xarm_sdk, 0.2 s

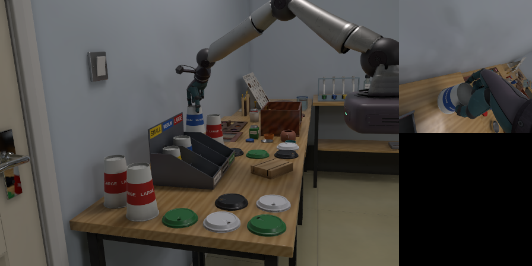R 732 -255 187, 1 0 -100, 65 -76 1, 38, tips 15 12 125, 15 85 126, 6 43 68, -10 41 61, -22 40 55. Base. Camera 230 1168 427, 31 -92 -22, -95 -31 -5
arm.set_servo_cartesian([732.5, -255.2, 187.0, 179.7, -0.4, 40.3])
arm.set_gripper_position(332)
arm.move_thumb(14.9, 11.7, 124.7)
arm.move_index(15.3, 85.1, 125.9)
arm.move_middle(6.1, 43.4, 68.2)
arm.move_ring(-9.8, 41.1, 60.5)
arm.move_little(-21.5, 40.2, 54.9)
base.move(0.0, 0.0, 0.0)

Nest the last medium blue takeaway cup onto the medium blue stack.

arm.set_servo_cartesian([693.5, -221.0, 225.3, 180.1, -0.2, 40.3])
arm.set_gripper_position(200)
arm.move_thumb(15.5, 13.7, 124.6)
arm.move_index(15.7, 83.1, 125.9)
arm.move_middle(6.1, 43.3, 68.8)
arm.move_ring(-9.9, 41.4, 60.3)
arm.move_little(-21.2, 40.2, 54.8)
base.move(-0.1, 0.0, 0.0)
